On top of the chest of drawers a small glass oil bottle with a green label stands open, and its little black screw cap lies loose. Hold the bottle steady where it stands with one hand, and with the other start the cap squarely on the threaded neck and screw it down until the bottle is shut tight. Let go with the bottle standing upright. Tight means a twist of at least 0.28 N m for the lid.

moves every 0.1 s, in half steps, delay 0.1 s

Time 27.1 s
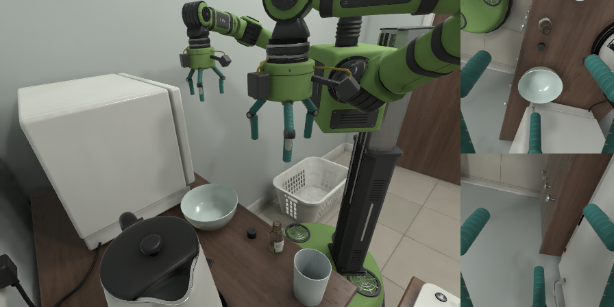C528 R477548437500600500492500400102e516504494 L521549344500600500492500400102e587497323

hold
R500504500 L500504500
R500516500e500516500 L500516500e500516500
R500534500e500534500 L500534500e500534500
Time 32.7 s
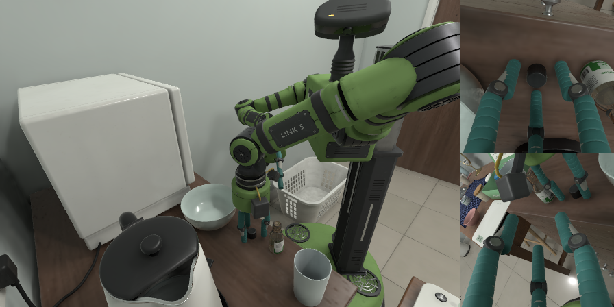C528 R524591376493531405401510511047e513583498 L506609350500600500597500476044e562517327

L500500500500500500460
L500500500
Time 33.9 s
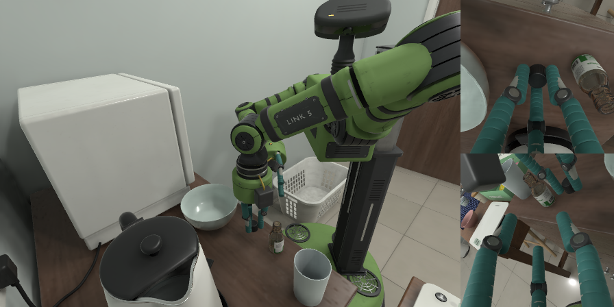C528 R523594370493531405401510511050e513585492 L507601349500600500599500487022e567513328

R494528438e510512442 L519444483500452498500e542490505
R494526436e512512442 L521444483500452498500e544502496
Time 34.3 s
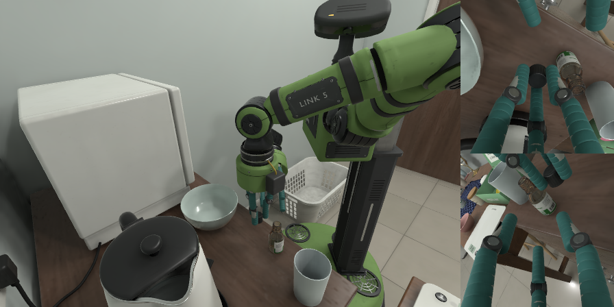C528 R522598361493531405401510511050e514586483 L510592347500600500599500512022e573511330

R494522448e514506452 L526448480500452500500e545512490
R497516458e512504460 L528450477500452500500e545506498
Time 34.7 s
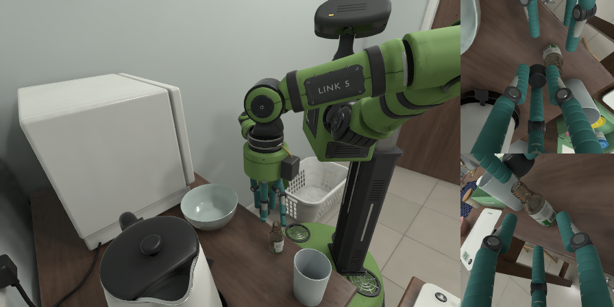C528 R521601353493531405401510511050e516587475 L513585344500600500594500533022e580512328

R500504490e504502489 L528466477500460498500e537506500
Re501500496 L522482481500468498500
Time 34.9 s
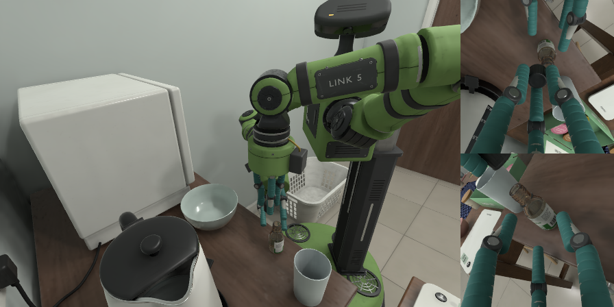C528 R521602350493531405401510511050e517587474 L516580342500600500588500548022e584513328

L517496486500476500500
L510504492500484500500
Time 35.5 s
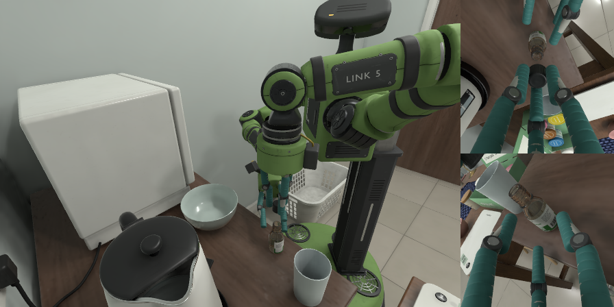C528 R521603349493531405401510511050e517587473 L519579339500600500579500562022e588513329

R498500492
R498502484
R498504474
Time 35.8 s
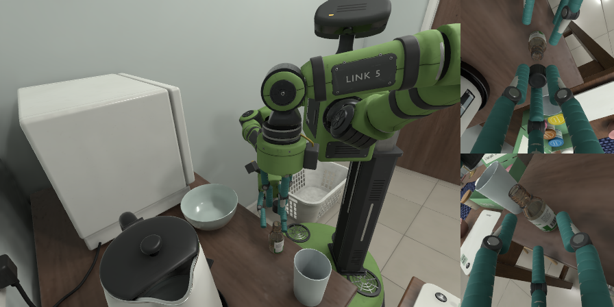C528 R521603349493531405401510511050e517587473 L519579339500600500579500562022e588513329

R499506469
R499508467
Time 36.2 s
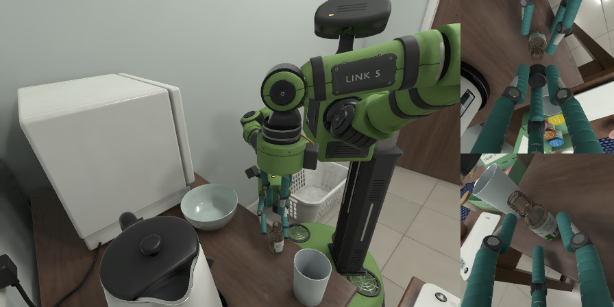C528 R521604345493531405401510511050e518587469 L519579339500600500579500562022e588513329

R497506478
R497504488500502498500
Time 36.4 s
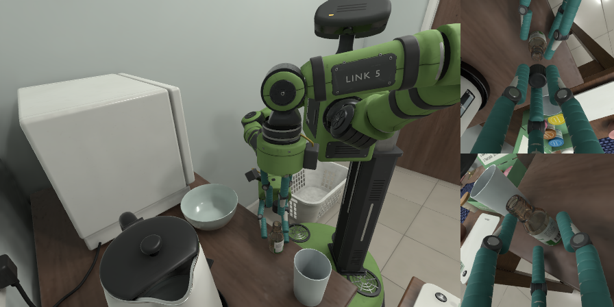C528 R521604342493531405401510511050e519587467 L519579339500600500579500562022e588513329

hold
R500500498
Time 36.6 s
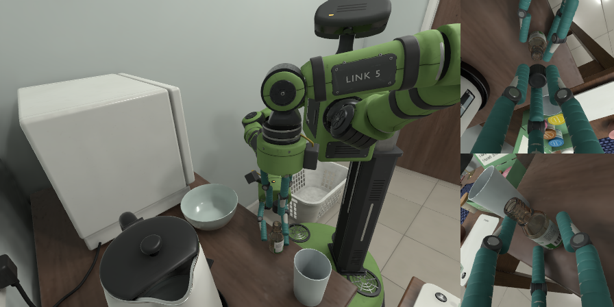C528 R520605341493531405401510511050e519587465 L519579339500600500579500562022e588513329

hold
hold
R500504500500500500496 L500506500
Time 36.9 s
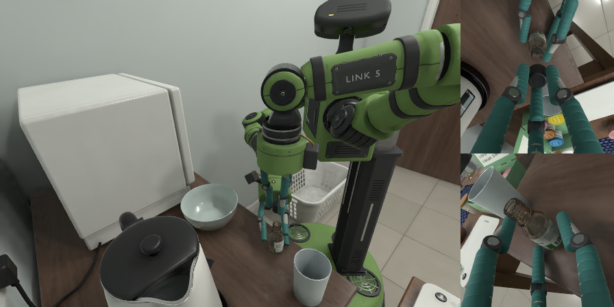C528 R520605341492531405401511512050e520587465 L519579339500600500579500562022e588513329

R500506500 L500510502
L500510502
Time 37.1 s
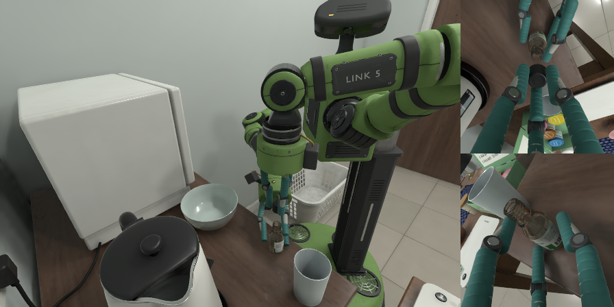C528 R520605341492531405401511512046e520587465 L519579339500600500579500562022e588513329

hold
L500504500
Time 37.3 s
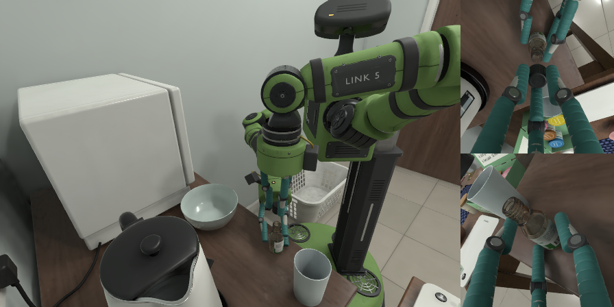C528 R520605341492531405401511512046e520588465 L519580339500600500579500562022e588513329

hold
hold
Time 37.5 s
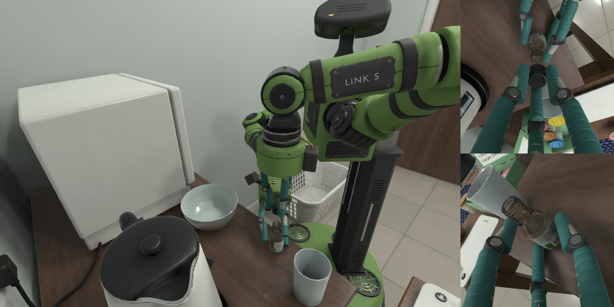C528 R520605341492531405401511512046e520588465 L519580339500600500579500562022e587513329

hold
hold
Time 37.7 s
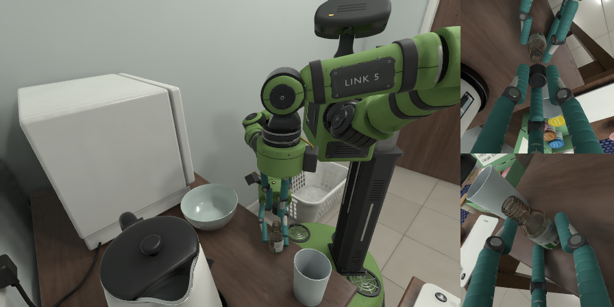C528 R520605341492531405401511512046e520588465 L519580339500600500579500562022e587513328

hold
R500500500500500500460 L500502500
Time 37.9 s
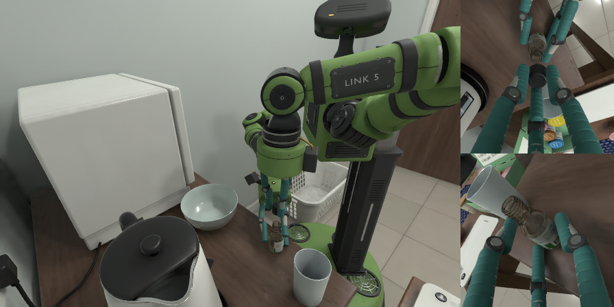C528 R520605341492531405401511512046e520588465 L519580339500600500579500562022e587513328

R500500500500500500460 L500506500
R500500500500500500460 L500508500
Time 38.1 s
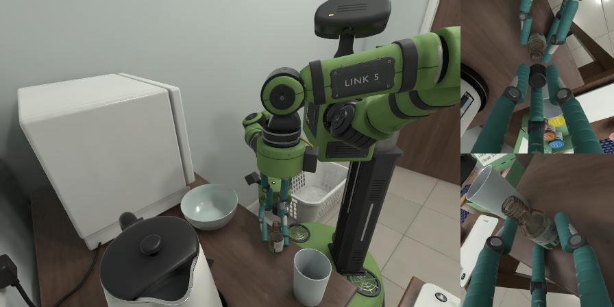C528 R520605341492531405401511512046e520588465 L519580339500600500579500562022e587513328

R500500500500500500490 L500510500
R500502500500500500490 L500508498
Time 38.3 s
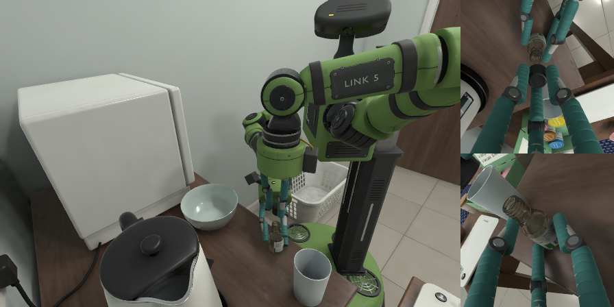C528 R520605341492531405401510512042e520588465 L519581339500600500579500562022e587514328

R502502500500500500490 L500508498
hold
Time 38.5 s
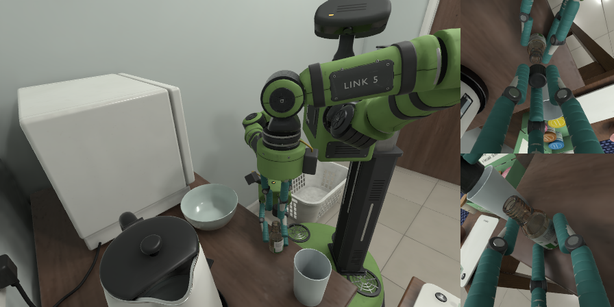C528 R520605341492531405401510512042e520588465 L519582339500600500579500562022e587514328

hold
hold
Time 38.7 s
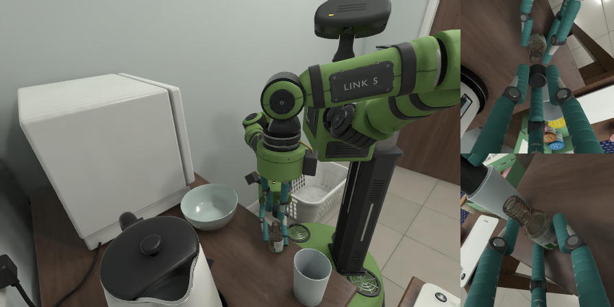C528 R520605341492530405401510512042e520588465 L519582339500600500579500562022e587514328

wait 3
L498508502
L499516504
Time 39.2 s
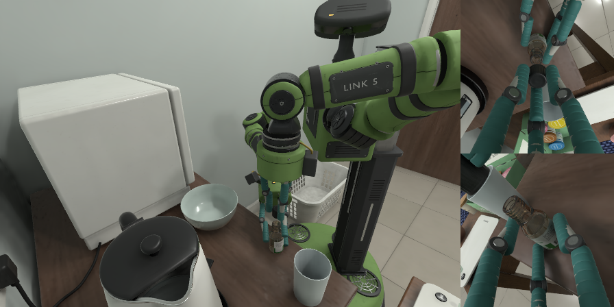C528 R520605341492530405401510512042e520588465 L519582339500600500579500562022e587514328

L499524504
L498526502
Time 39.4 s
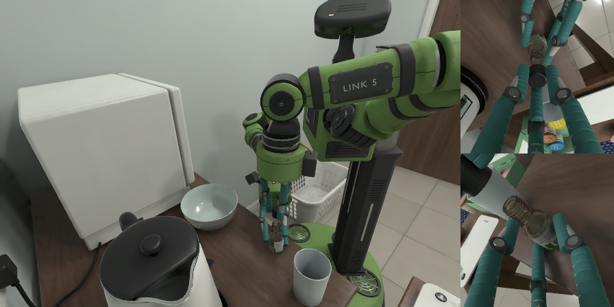C528 R520605341492530405401510512042e520588465 L519583339500600500579500562022e587514328

L498524500
L500522500
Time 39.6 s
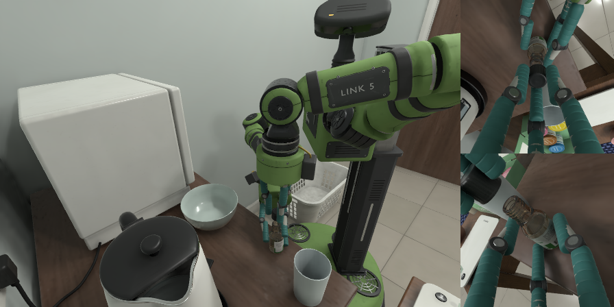C528 R520605341492530405401510512042e520588465 L519585340500600500579500562022e586514328

L500520500
L500518500
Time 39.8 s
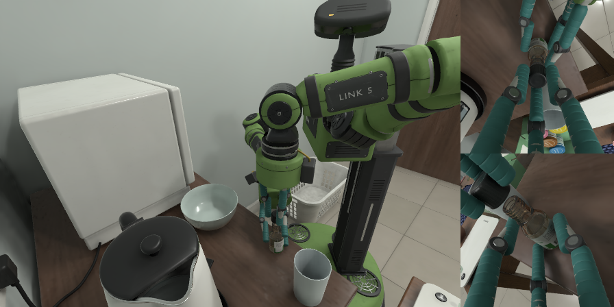C528 R520605341492530405401510512042e520588465 L519586340500600500579500562022e586515327

L500516500
L500514500
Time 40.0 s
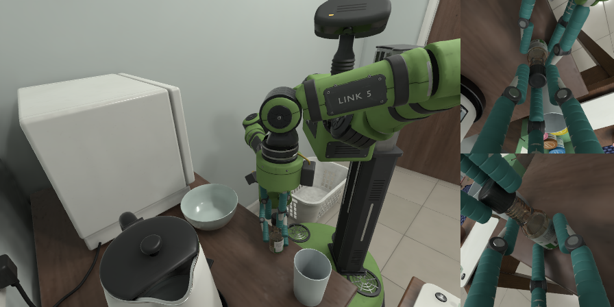C528 R520605341492530405401510512042e520588465 L519588340500600500579500562022e586515327

L500510500
hold
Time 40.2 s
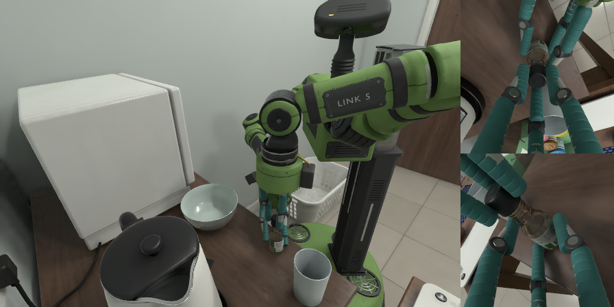C528 R520605341492530405401510512042e520588465 L519589340500600500579500562022e585515327

hold
L500502498
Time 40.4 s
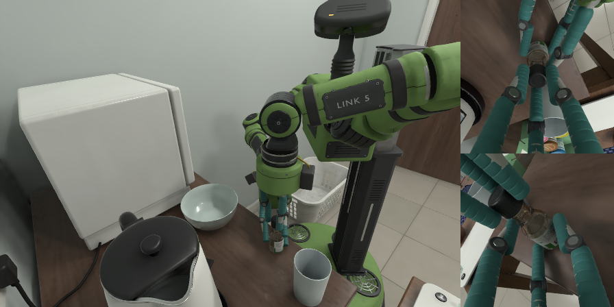C528 R520605341492530405401510512042e520588465 L519590340500600500579500562022e585515326

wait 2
L500500500
hold
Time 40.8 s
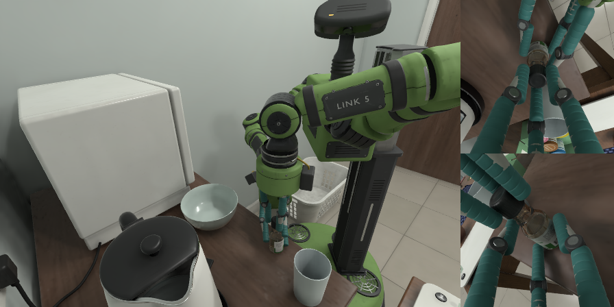C528 R521605341492530405401510512042e520588465 L519590340500600500579500562022e585516326

L500504500
L500510500
L500514500500524500500
L500512500500566500500
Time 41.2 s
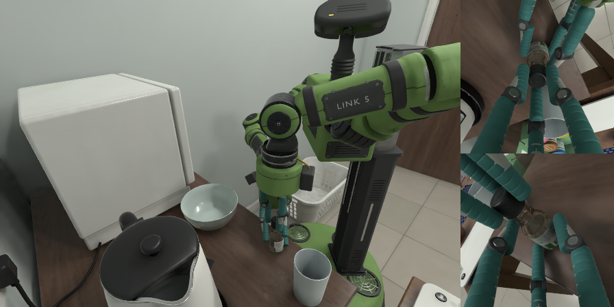C528 R521605341492530405401510512042e520588465 L519591340500600500579500562022e585516326

L500506500500608500500
L500504500500634500500
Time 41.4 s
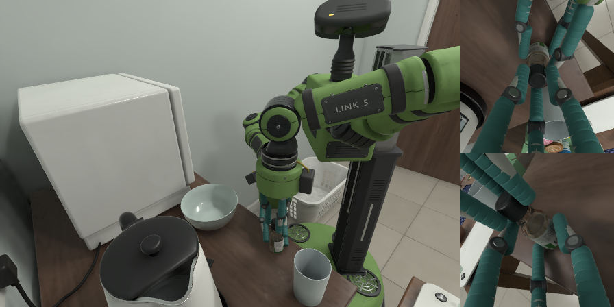C528 R521605341492531405401510512042e520588465 L519592340500600500584500554022e585517325

L500504500500646500500
L500504500500650500500
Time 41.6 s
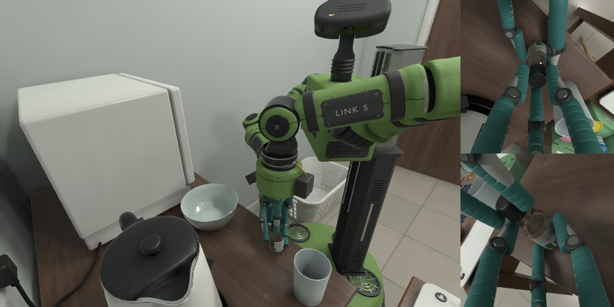C528 R521605341492531405401510512042e520588465 L519592340500600500597500524022e585521323

L500504500500652500500
L498504498500652502500
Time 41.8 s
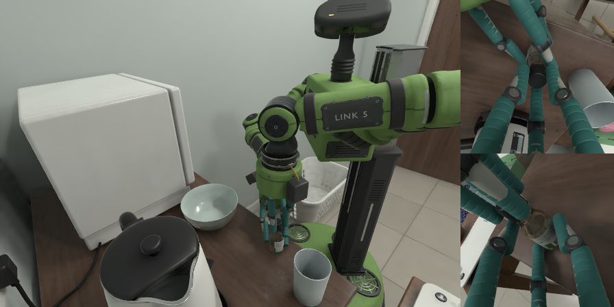C528 R521605341492530405401509512042e520588465 L519592340501600500600499495022e585525320

L498504498500652502500
L498504498500652502500
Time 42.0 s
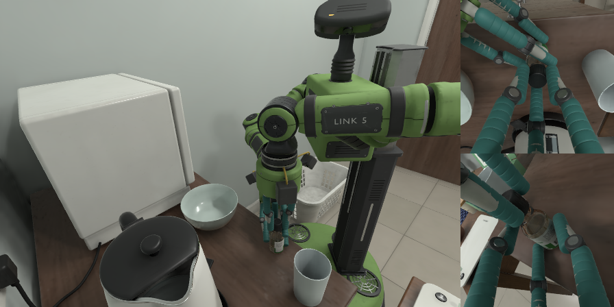C528 R521605341492530405401509512042e520588465 L519592340501600500585499448022e585529318

L498504498500652502500
L498504500500652502500
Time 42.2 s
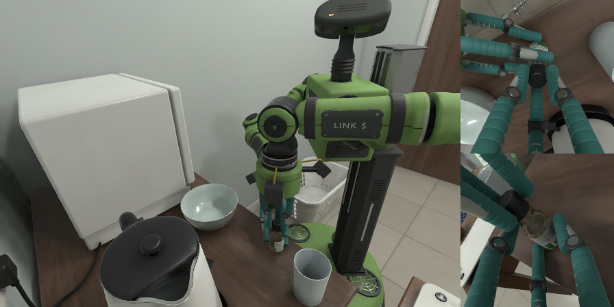C528 R521605341492531405401509512042e520588465 L519592340501600500559499419022e584532317

L498504500500652502500
L498504500500652502500
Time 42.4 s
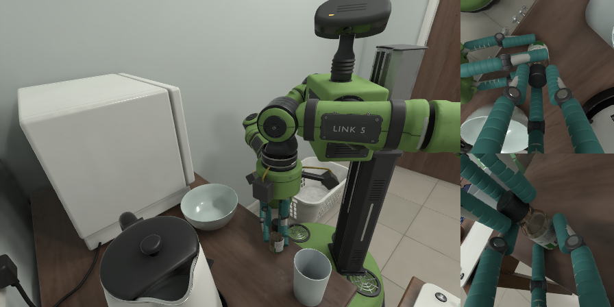C528 R521605341492531405401509512042e520588465 L519592340501600500523500403022e584535316

L498504500500652502500
L498504500502652502500
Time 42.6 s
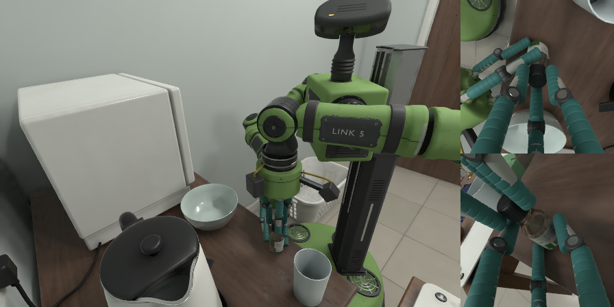C528 R521605341492531405401509512042e520588465 L519592340501600500483500401022e584537315

L498504500502652502500
L498504500502652502500
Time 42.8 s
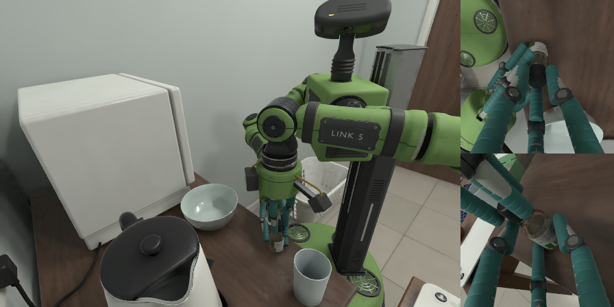C528 R521605341492531405401509512042e520588465 L519592340501600499446500416022e583540314

L498504500502650502500
L498504500502650502500
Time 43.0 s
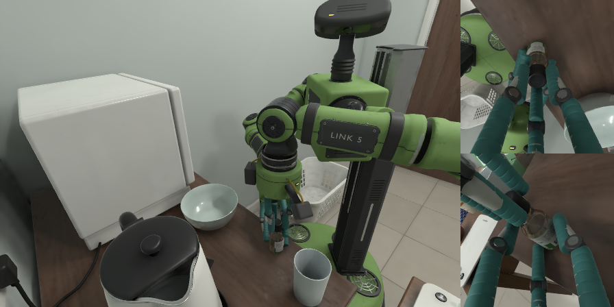C528 R521605341492531405401509512042e520588465 L519592340501600499418501443022e583541314

L498504500502652502500
L498504500502652502500
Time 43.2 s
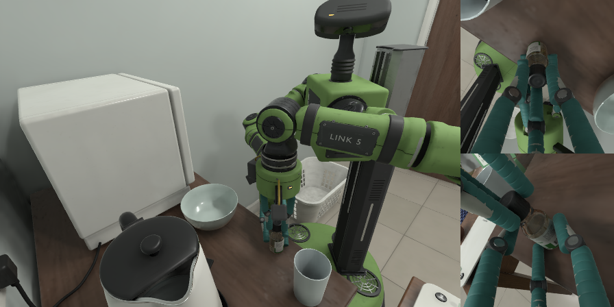C528 R521605341492531405401509512042e520588465 L519592340501600499402501479022e582543313

L498504500503638503500
L498504500503614503500
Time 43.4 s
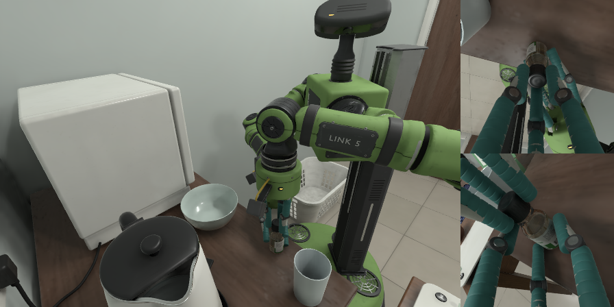C528 R521605341492531405401509512042e520588465 L519592340501600499402501518022e582544313

L498504500501592504500
L498504500500578502500
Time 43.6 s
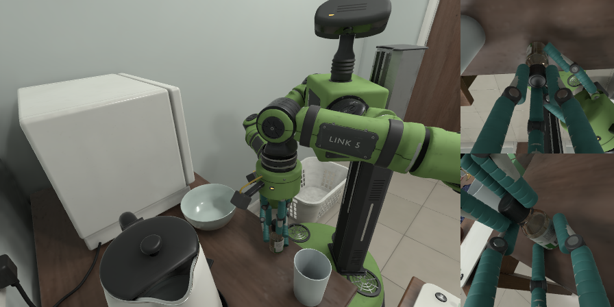C528 R521605341491531405401509512041e520588465 L519592340501600500413501549022e582545313

L498504500500572502500
L498504500502568502500
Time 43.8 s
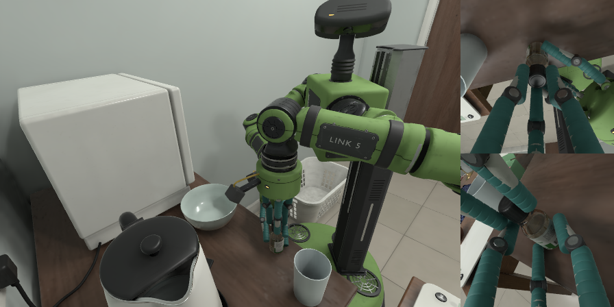C528 R521605341491531405401509512041e520588465 L519592340501600499425501566022e582545313

L498504500502568502500
L500504500502568502500
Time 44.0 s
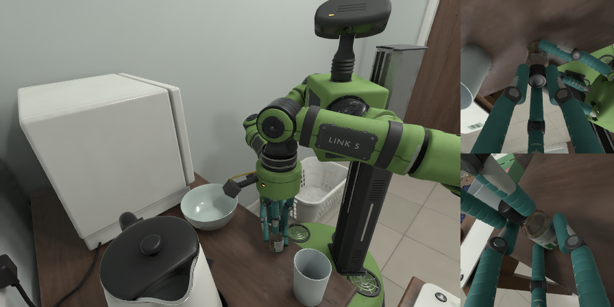C528 R521605341491531405401509513042e520589465 L519592340501600499437501578022e582546313

L500504500502558502500
L500504498500540502500
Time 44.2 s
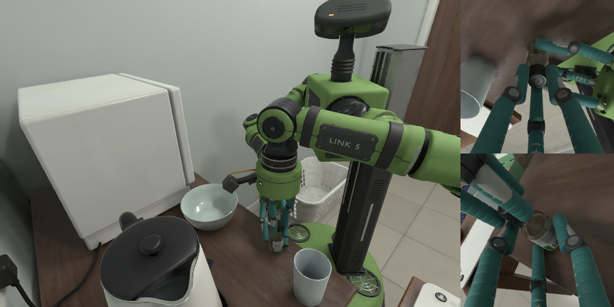C528 R520605341491531405401510513042e520588465 L519592340500600500452500588022e582546312

L500504498
hold
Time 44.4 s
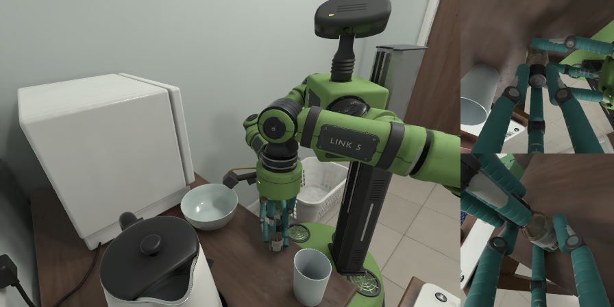C528 R520605341491531405401510513041e521589465 L519593340500600501463499593022e582546313

hold
hold
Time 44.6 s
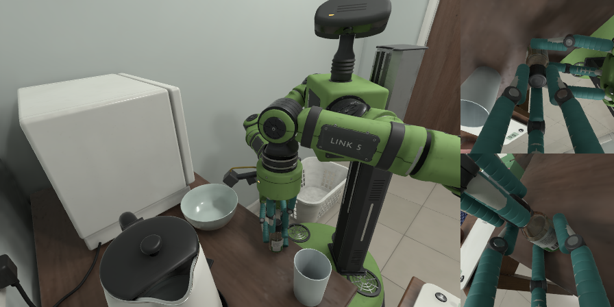C528 R520605341491531405401510513041e521589465 L519593340500600501466499594022e582546313

L500506498498508500500
L500508498498512500500
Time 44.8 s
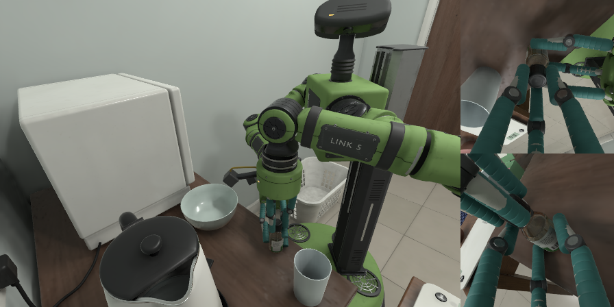C528 R520605341491531405401510513041e521589465 L519593340500600501466499594022e582546313

L500508498500518500500
L500508498500522500500
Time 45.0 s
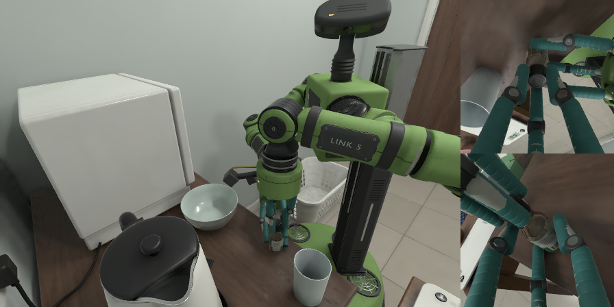C528 R520605341491531405401510513041e521589465 L519593340500600500468500595022e582546312

L499508496500520500500
hold
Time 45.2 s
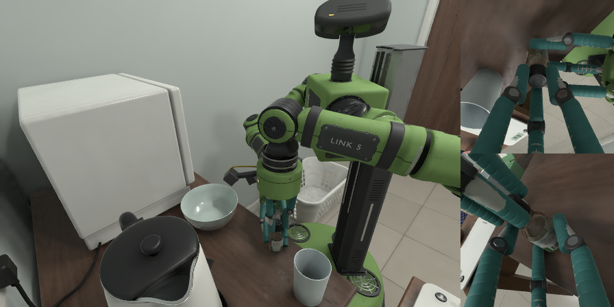C528 R520605341490531405401510513041e521589465 L519593340500600500472500596022e582546312

hold
hold
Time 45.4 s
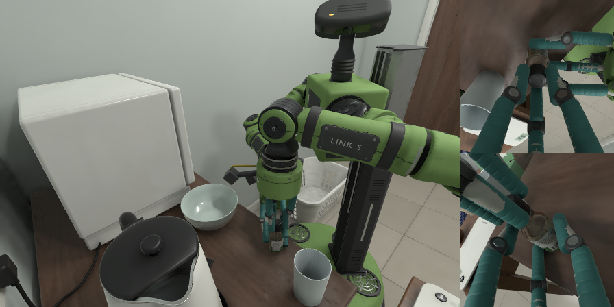C528 R520605341490531405401510513041e521589464 L519593340500600501475499597022e582546312

L500508498
hold
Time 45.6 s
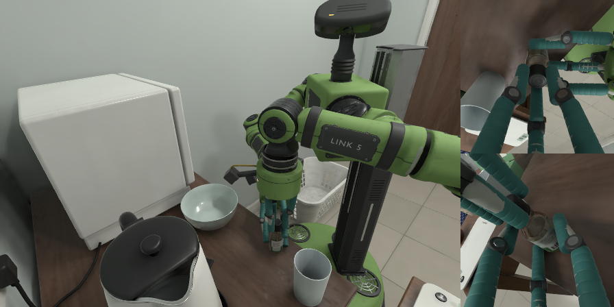C528 R520605341490531405401510513041e521589464 L519593340500600501476499597022e582546312

L500506498500504500510
L500502498500504500509
